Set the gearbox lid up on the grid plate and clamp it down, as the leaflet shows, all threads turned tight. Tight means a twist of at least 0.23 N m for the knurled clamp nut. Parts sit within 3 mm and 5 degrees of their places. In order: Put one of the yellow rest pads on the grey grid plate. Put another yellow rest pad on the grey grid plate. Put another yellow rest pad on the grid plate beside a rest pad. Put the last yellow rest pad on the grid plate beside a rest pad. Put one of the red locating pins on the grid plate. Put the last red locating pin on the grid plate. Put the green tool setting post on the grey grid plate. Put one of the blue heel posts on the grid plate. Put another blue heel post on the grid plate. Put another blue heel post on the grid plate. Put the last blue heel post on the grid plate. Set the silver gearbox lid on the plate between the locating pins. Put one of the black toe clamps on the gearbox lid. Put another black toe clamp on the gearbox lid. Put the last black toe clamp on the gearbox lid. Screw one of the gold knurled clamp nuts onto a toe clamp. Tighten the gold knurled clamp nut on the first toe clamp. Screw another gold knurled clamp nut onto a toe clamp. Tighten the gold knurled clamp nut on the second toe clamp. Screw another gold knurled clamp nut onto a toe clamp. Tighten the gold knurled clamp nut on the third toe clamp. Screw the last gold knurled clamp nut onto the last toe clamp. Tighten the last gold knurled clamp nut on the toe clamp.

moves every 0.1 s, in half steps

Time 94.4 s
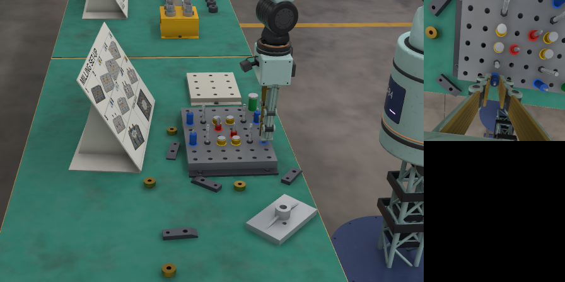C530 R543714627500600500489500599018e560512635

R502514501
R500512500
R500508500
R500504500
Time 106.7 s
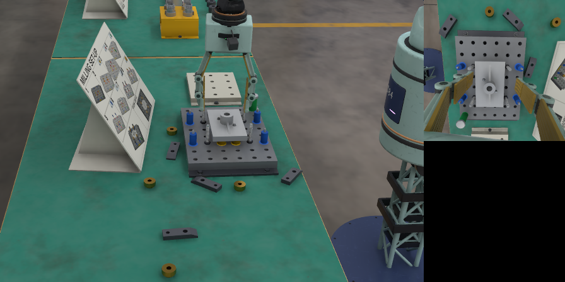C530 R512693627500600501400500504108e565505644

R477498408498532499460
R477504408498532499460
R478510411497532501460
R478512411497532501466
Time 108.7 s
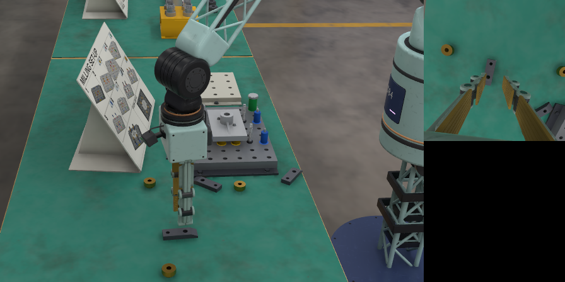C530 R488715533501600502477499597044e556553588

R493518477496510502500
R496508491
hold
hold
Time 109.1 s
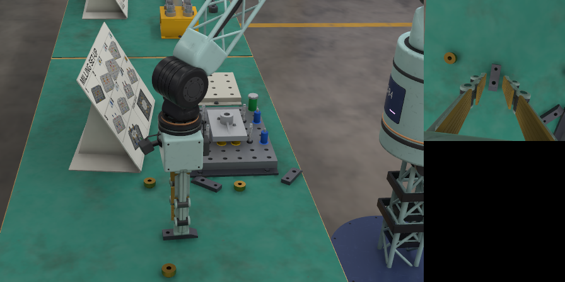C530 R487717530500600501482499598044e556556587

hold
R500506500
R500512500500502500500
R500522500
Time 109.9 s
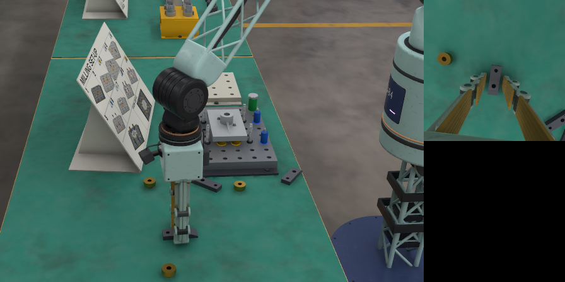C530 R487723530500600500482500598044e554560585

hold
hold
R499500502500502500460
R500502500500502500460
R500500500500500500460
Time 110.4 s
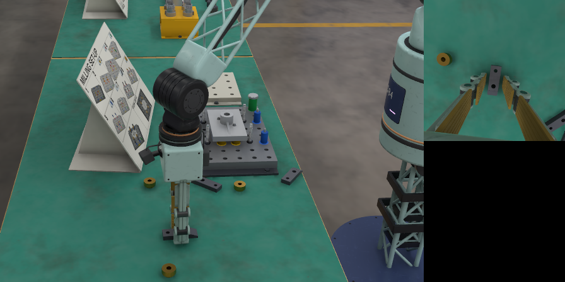C530 R487724530500600500483500599042e554560586

R502500501500500500460
R500500500500500500471
R500500500
hold
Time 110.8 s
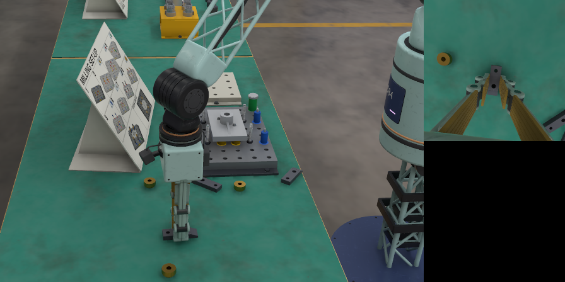C530 R487724530500600500483500599025e554560586

hold
R501490503
R500476507
R503458523
R505448540
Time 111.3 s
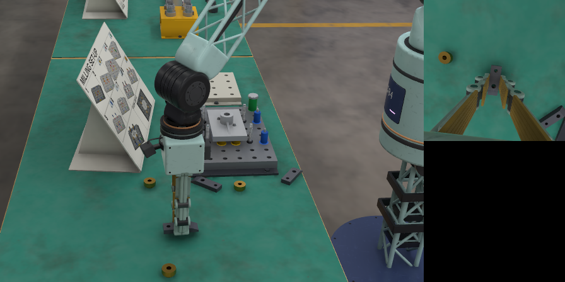C530 R487719532500600500483500599025e556555588

R508446565
R510450582
R511456592
R511464597
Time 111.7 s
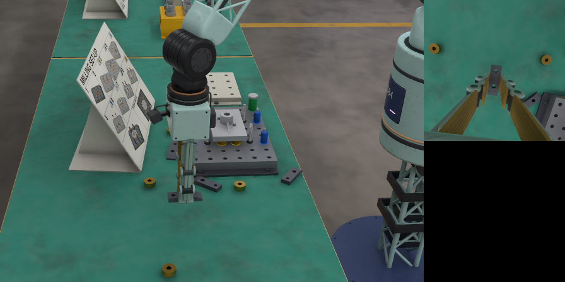C530 R489708549499600499483501599025e557539599

R512470598
R512474598
R513476600
R510478601504502498500
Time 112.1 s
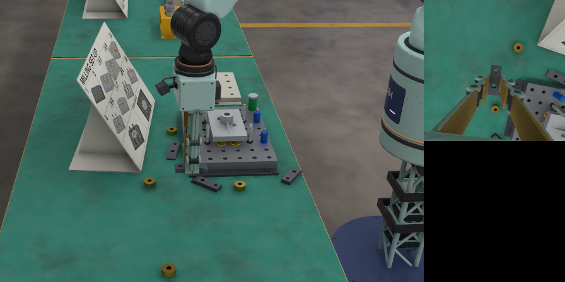C530 R492702571499600499483501599025e558528612

R510482601
R513484600504502498500
R513486600504504498500
R512488602
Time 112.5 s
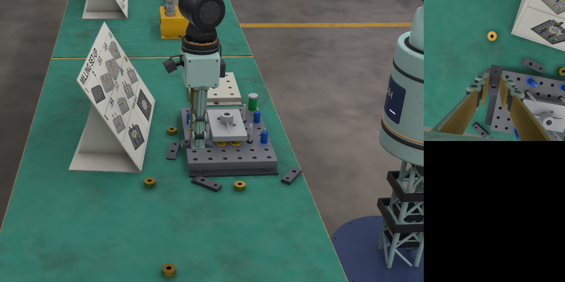C530 R495699593499600499485501599025e558519625

R510492601503504499500
R511494599503504499500
R511498588504504498500
R510504573504504498500
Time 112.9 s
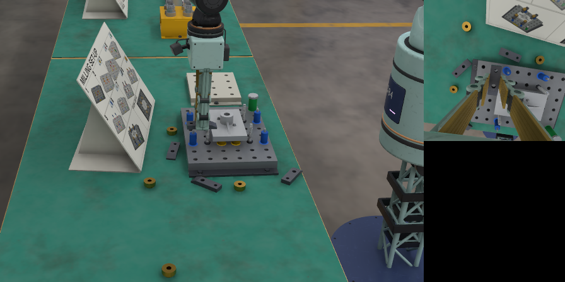C530 R498698615499600498488501599025e558513638

R506510550
R503510527
R501506510
hold
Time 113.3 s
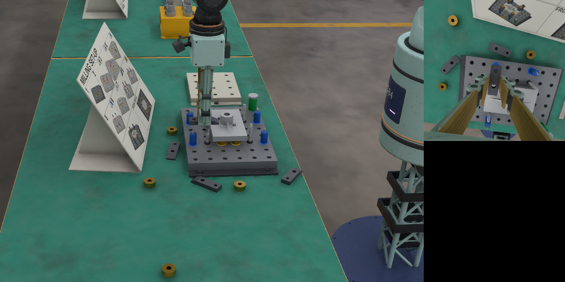C530 R499700622500600500489500599025e556514642

hold
hold
R498506499
R497512501
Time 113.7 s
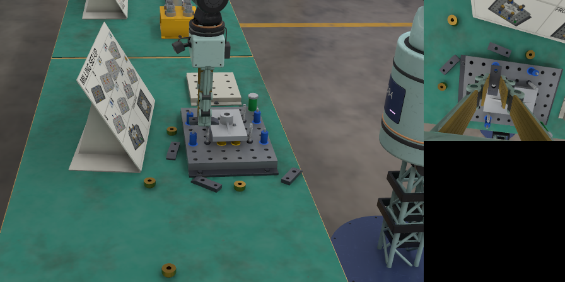C530 R499700622500600500489500599025e556514641

R497514501
R500514500
R500514500
R500516500
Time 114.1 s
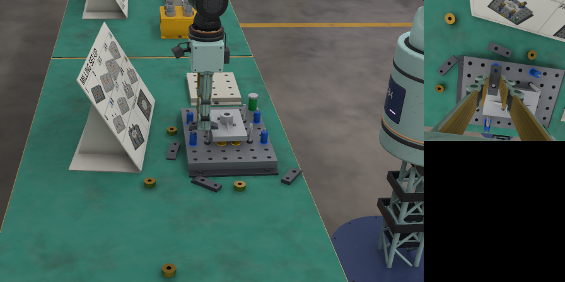C530 R499704622500600500489500599025e554516641

R500514500
R500514500
R500514500
R500512500
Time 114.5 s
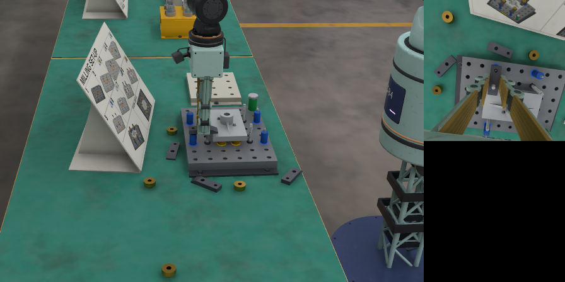C530 R498707622500600500489500599025e552519640

R500506500
R500504500
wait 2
R500506500500500500512
hold
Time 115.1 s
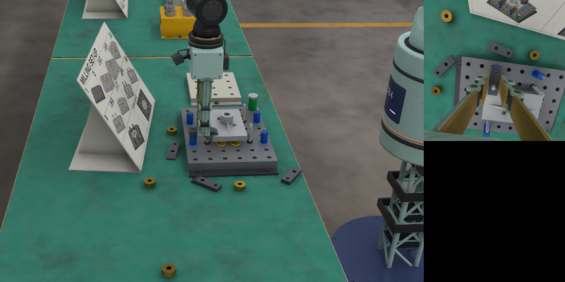C530 R498708622500600500489500599025e551519640

hold
hold
hold
hold
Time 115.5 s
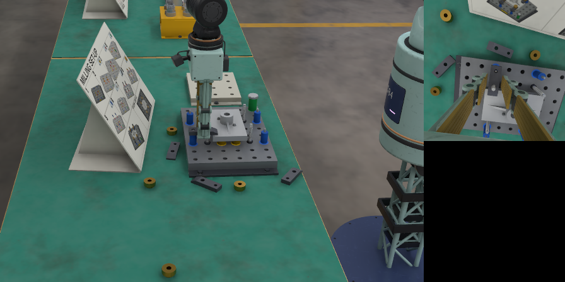C530 R498709622500600500489500599037e551520640

R500492500
R500482500
R500466496500502500500
R501452491500504500500
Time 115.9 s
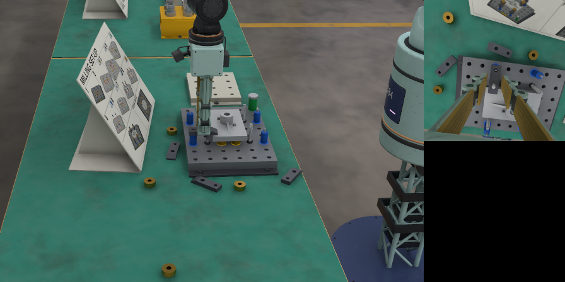C530 R498704622500600500490500599037e553517641

R503452479500510500500
R506466462500518500500
R506490443501526498500
R508510426501532498500
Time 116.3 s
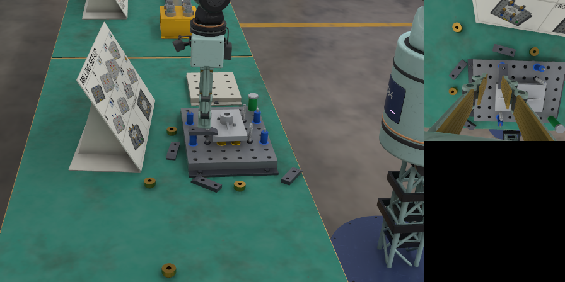C530 R499697614499600500503500600037e559513637

R510526420500536500500
R510538420498538499500
R510544420497536501500
R509550422497534501500
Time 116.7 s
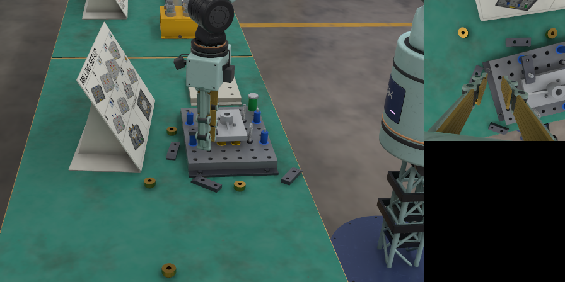C530 R501704596500600501531499595037e558520624

R509550429497532501500
R506550439497530501500
R504542454496522502500
R503530472496512502500
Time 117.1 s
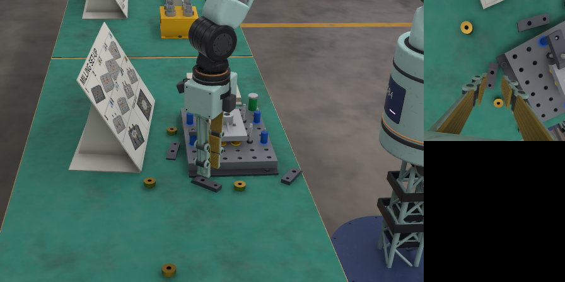C530 R503715582500600501551498586037e556530613

R503518488497506501500
hold
hold
hold
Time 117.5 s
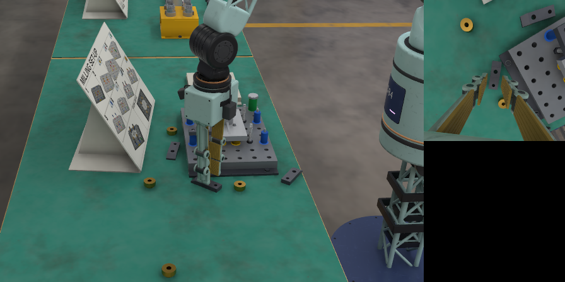C530 R503717581500600501553499585037e555531611

hold
R500506500
R502514501
R500524500500502500500
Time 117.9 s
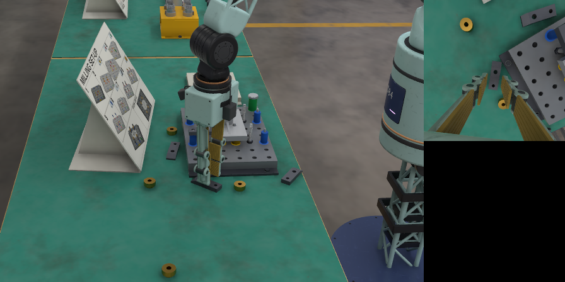C530 R503718581500600500553500585037e554532611

R500528500
R502524501
R502516501
R500506500
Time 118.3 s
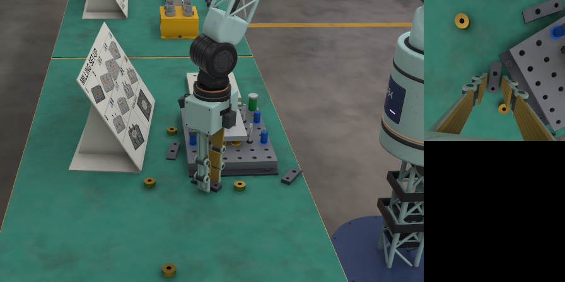C530 R503724581500600500554499584037e552536610

hold
hold
R500500500499500502463
hold
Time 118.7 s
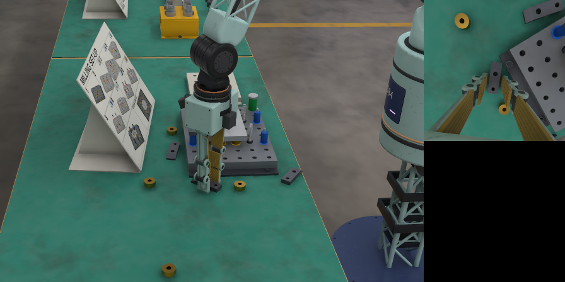C530 R503724581500600500554500584037e552536610

hold
hold
hold
hold
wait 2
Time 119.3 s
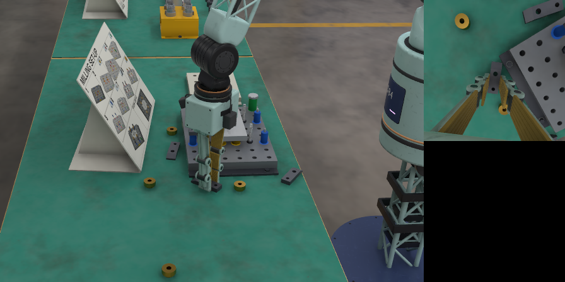C530 R503724581500600500554500584025e552536610

R500488500
R500476500
R502458504
R505446507501496498500
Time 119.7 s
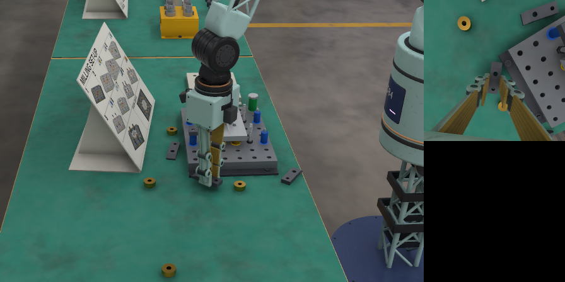C530 R504719581499600500554501584025e555532612

R516440523501488498500
R530444541501482498500
R541452557500476500500
R547458567501472498500
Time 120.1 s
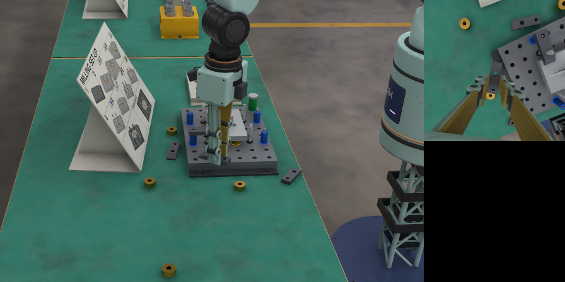C530 R510707589498600499542502591025e561519619

R551466572502470497500
R551472572503470495500
R553478573505468496500
R553482573504468498500
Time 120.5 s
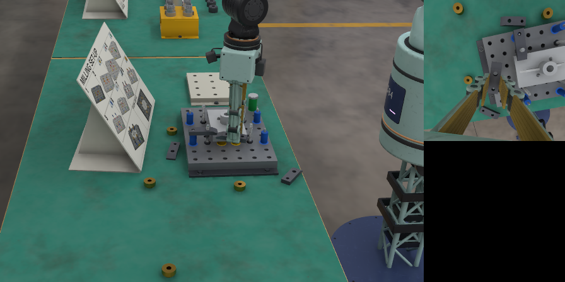C530 R519701603498600499523502597025e567509629

R553486573504470498500
R552488574502470497500
R548496565502474497500
R539502556504478498500
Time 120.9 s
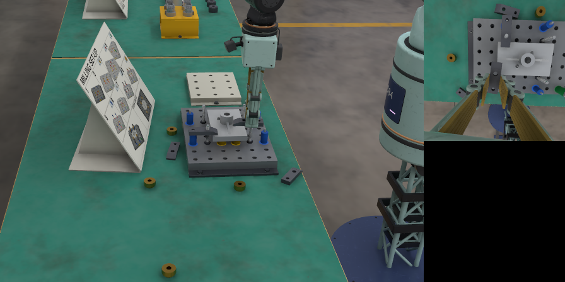C530 R532698621499600498497502600025e570502638

R527508537504484498500
R514510520504492498500
R505508507
hold
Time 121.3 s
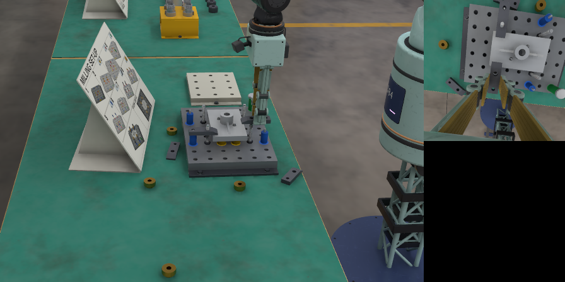C530 R536700626500600500489500599025e569502640

hold
hold
R503504499
R503510499
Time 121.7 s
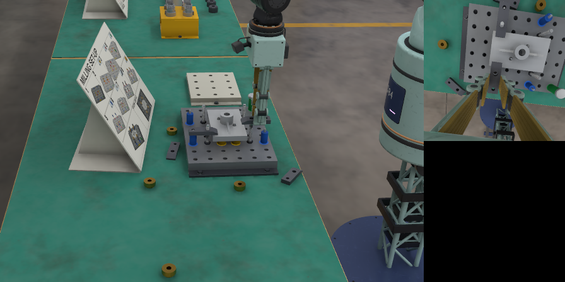C530 R537700626500600500489500599025e569503639

R500512500500498500500
R500512500
R500514500
R500516500
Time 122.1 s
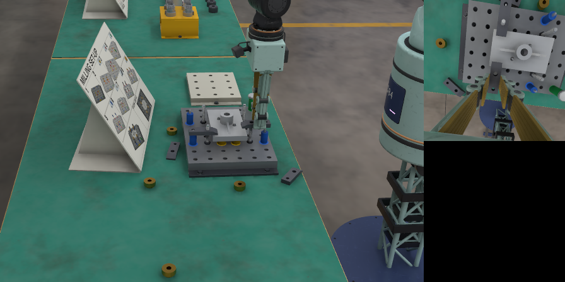C530 R537703626500600500488500599025e566505638

R500516500
R500514500
R500512500
R500510500
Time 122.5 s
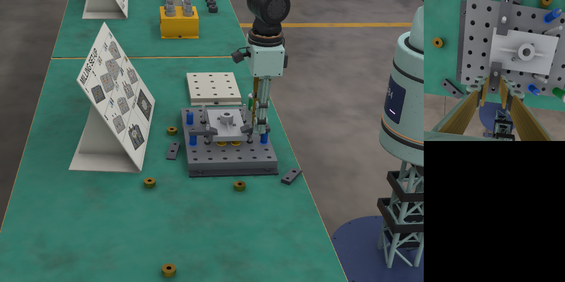C530 R537707626500600500488500599025e564508637

R500506500
R500504500
hold
hold
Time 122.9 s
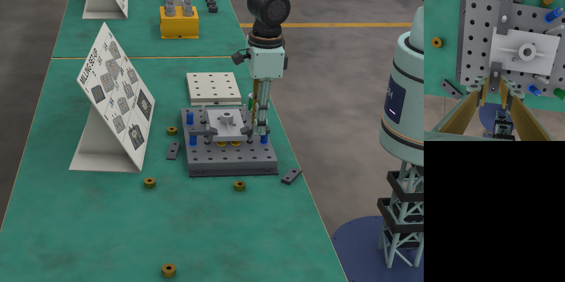C530 R537708626500600500488500599025e563509637

R500502500500500500512
hold
hold
hold
hold
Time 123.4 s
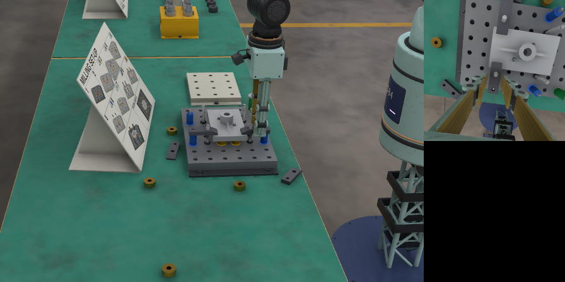C530 R537708626500600500488500599037e563509637

hold
R500494500
R500484500
R500472500
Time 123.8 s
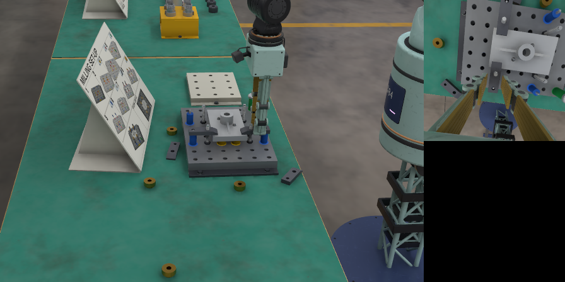C530 R537706626500600500488500599037e564508637

R501460498
R507462492500494500500
R516472484500484500500
R526490471501474498500
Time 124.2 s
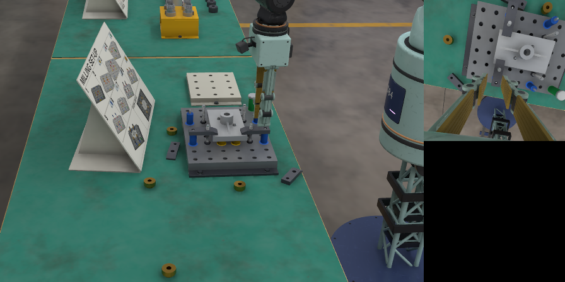C530 R539699624499600500480500598037e571501638

R533500459501464498500
R540510452500456500500
R543518451498454499500
R543524451498456499500
